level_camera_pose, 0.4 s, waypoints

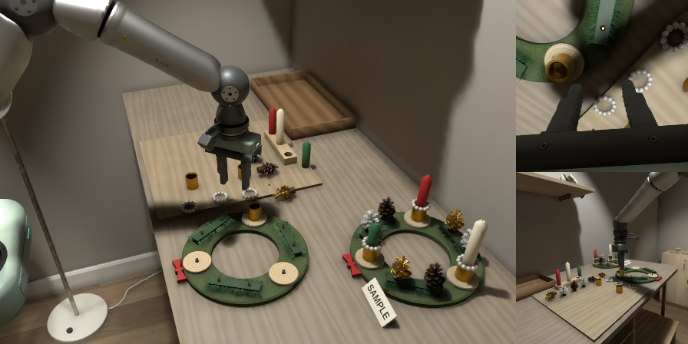R -59 588 807, 0 100 0, -90 0 43, 43. Camera 1572, -1 57 82, 100 1 0
R485647452500600500410500543043

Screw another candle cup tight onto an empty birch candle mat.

R477646459500600500401500483043
